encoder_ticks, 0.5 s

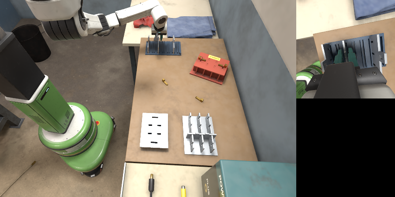R joints -106 53 76 80 -32 -86 -65, 566 536 69, -5 37 -93, 99 13 0, 20. Torso joints 563. Base. Camera 699 -463 823, -13 55 -83, 98 18 -3
839,2657,2911,2963,1688,1069,1312,20,563,0,0,2048

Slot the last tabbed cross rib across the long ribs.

838,2653,2913,2964,1691,1072,1311,20,563,0,0,2048
